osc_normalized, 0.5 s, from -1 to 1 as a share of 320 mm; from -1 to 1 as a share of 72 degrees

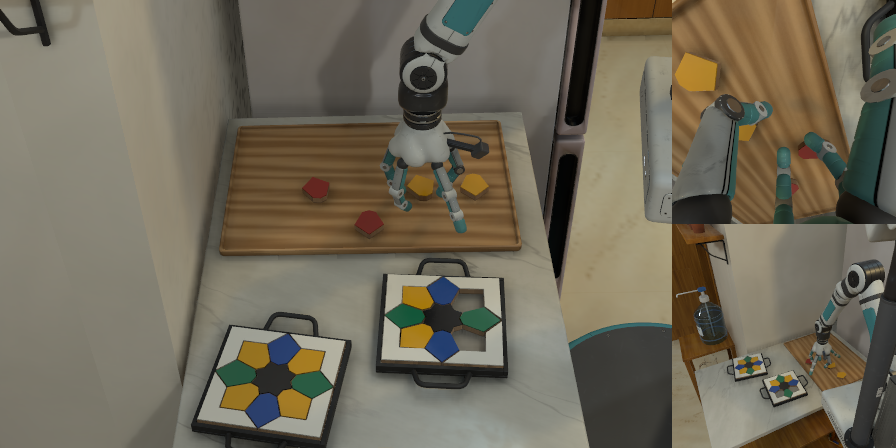R 503 64 65, 0 0 -100, 93 37 0, 53, tips 0 -35 147, 113 -37 129, 20 28 147, -20 27 147, -109 -36 132. Base. Camera 347 1320 1138, 17 -72 -67, -98 -20 -4

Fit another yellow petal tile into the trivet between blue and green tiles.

[0.021, -0.204, -0.053, 0.002, 0.005, -0.091, 0.34, 0.000, 0.000, 0.000, 0.000, 0.000, 0.000, 0.000, 0.000, 0.000, 0.000, 0.000, 0.000, 0.000, 0.000, 0.000, 0.000, 0.000, 0.000]
